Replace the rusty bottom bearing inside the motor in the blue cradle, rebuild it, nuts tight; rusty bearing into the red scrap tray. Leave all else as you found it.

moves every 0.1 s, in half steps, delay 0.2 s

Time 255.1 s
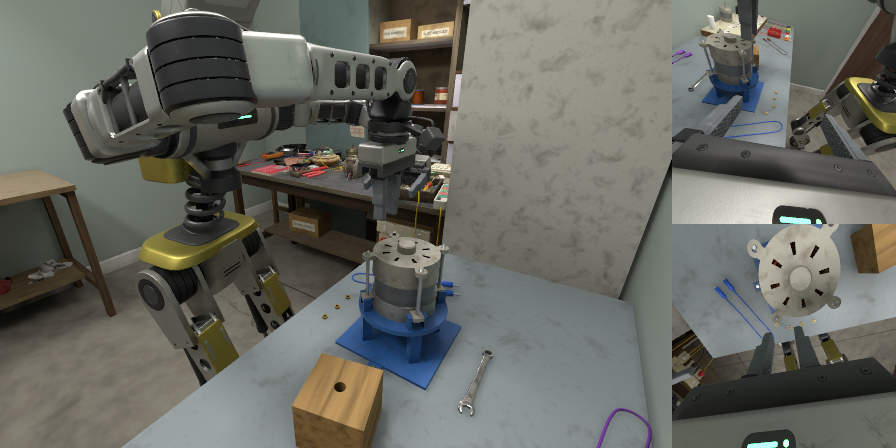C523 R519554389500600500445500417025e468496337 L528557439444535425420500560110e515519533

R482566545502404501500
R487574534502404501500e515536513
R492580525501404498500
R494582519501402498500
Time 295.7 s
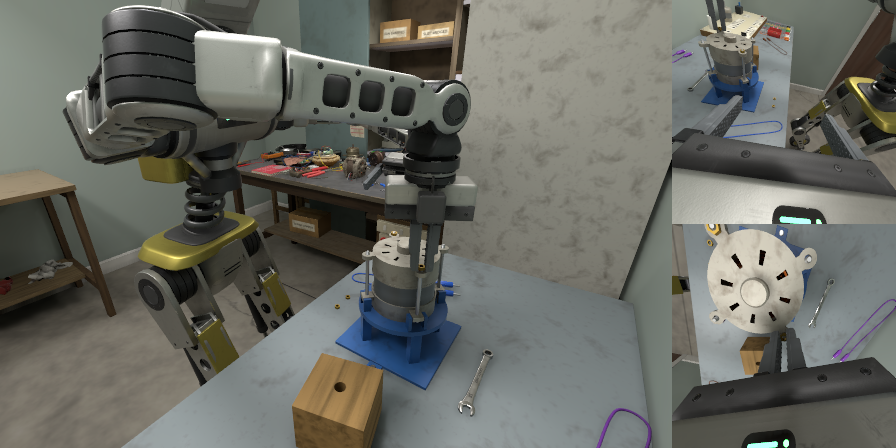C523 R529561355500600500597500475009e462497330 L528558439444535425420500560110e515519533

R499504502500614500500
R499504502500614500500
R499504502502614501500e502486507
R499504502502616501500
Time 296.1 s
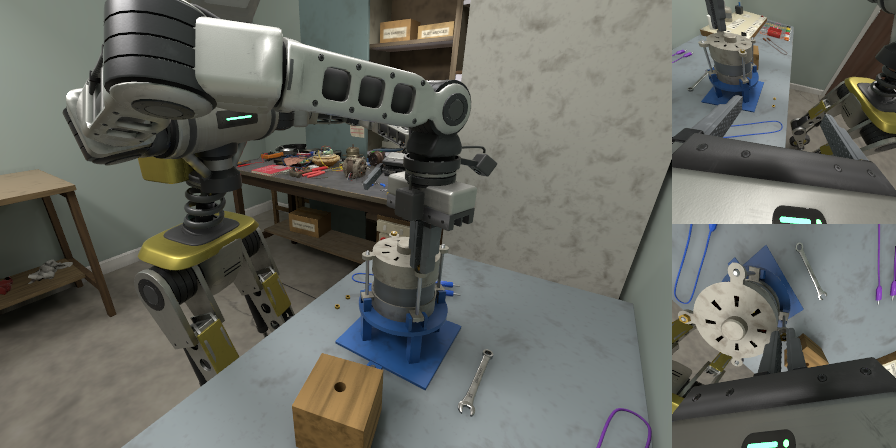C523 R529561355500600500545500411009e462494331 L528558439444535425420500560110e515519533

R499504502500616500500
R499504502500614500500
R499504502502614501500e501482511
R499504502502614501500
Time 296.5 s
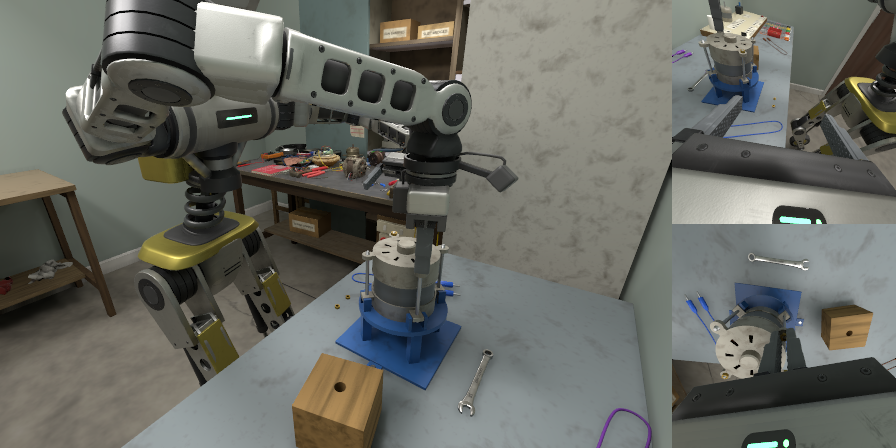C523 R529561355500600500461500408009e462491333 L528558439444535425420500560110e515519533

R499504502502614501500
R497504503500614500500
R497504503500616500500e499490504
R497504503502616501500
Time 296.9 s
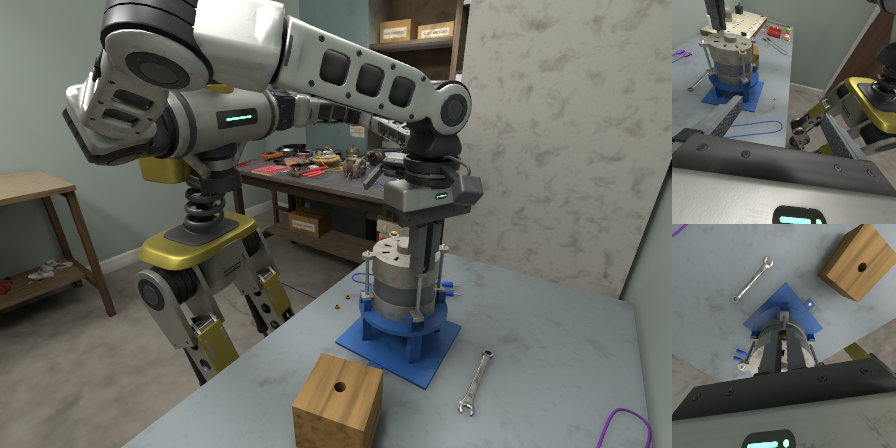C523 R529562355500600500409500458009e462487335 L528558439444535425420500560110e515519533

R497504503502614501500
R497504503502606501500
R499504502502566501500
R499504502500524500500
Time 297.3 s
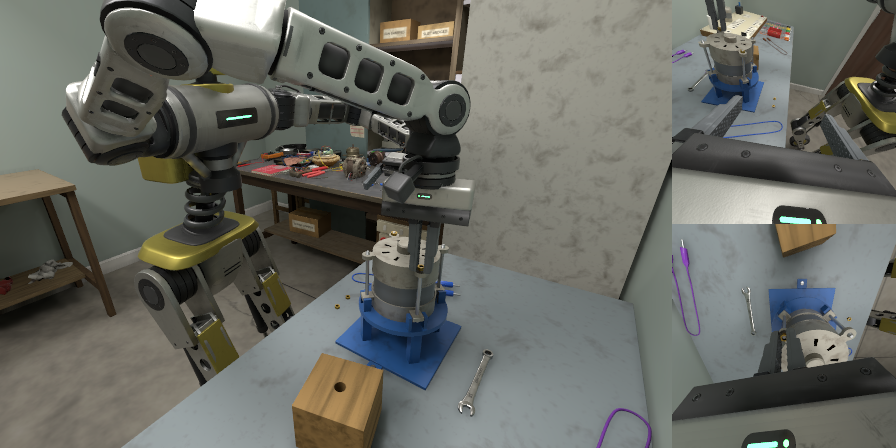C523 R529562355500600500414501551009e462484336 L528558439444535425420500560110e515519533

hold
hold
R499504502502500501510
hold
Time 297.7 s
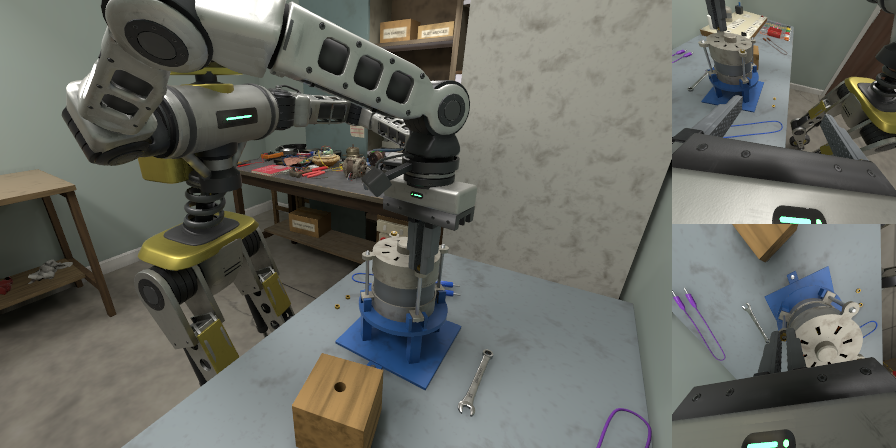C523 R528562355500600500433501574009e462483337 L528558439444535425420500560110e515519533

hold
hold
R500500500500492500500
R500498500500452500500
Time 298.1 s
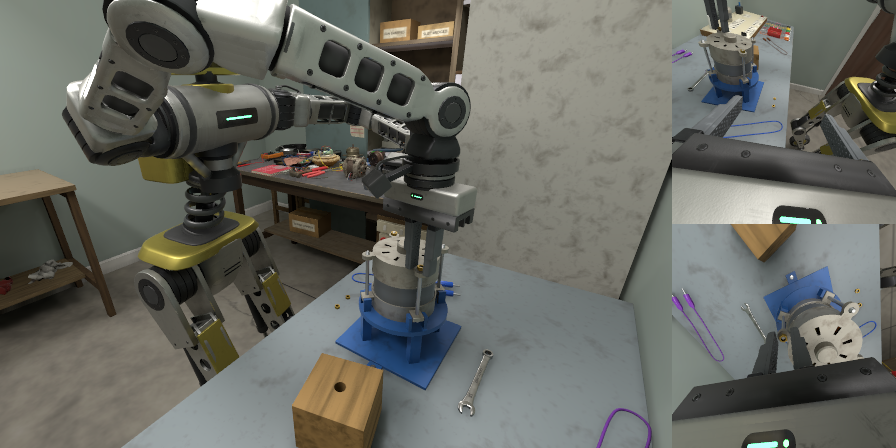C523 R528562355500600500433500574019e463483337 L528558439444535425420500560110e515519533

R500498500500410500500
R502500501500390500500
R502500501500384500500
R500500500500384500500
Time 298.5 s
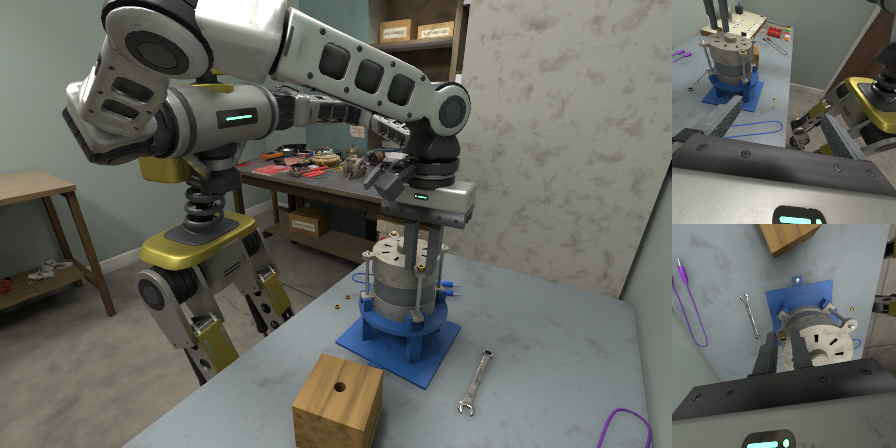C523 R528562355500600500411500546019e462485336 L528558439444535425420500560110e515519533

R500500500501384498500
R500500500501384498500
R500500500498384499500
R500500500498384499500
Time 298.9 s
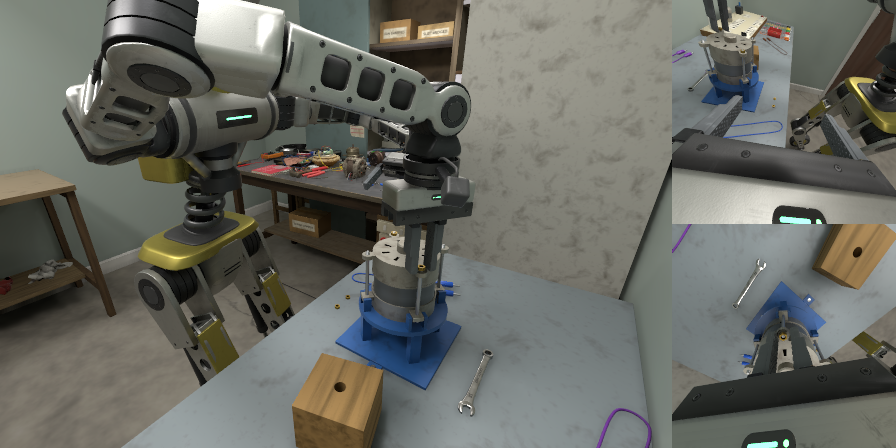C523 R528562355500600500404500472019e462490333 L528558439444535425420500560110e515519533

R500500500500386500500e501510496
R500500500500386500500
R502498501500384500500
R500500500500384500500
